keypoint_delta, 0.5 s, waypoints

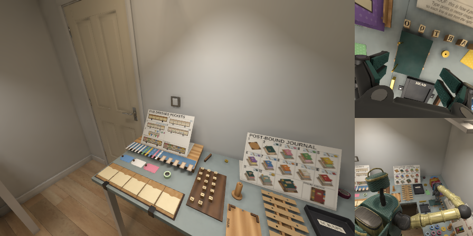R 681 542 -93, 1 100 1, -41 2 -91, 112. Base. Head 65 23. Camera 644, 0 39 92, 100 0 0

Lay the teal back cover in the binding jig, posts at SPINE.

R503525504501499500501500500 B500500500
